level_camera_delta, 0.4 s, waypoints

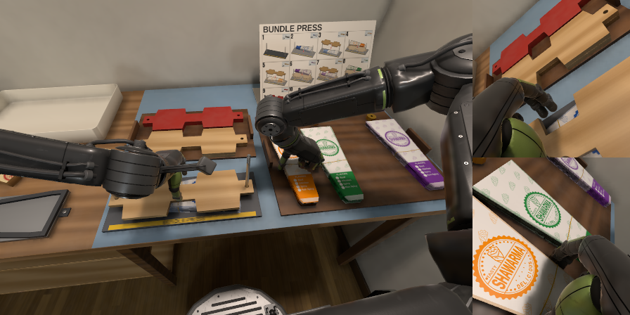R 175 467 369, -1 100 -1, 99 1 10, 75, tips 15 2 126, 23 93 126, 6 91 125, -10 40 63, -21 39 57. L -140 426 281, 1 100 1, 11 1 -99, 59, tips 15 -10 124, 23 -84 126, 6 -84 125, -10 -40 66, -22 -40 59. Base. Head -10 49. Camera 494, 0 76 65, 100 0 0

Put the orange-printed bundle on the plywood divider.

R483432494500490500484t501527500i499484500m500481497r500500495l500500496 L473440567t500500500i500500500m500500500r500500499l500500500 B500500500
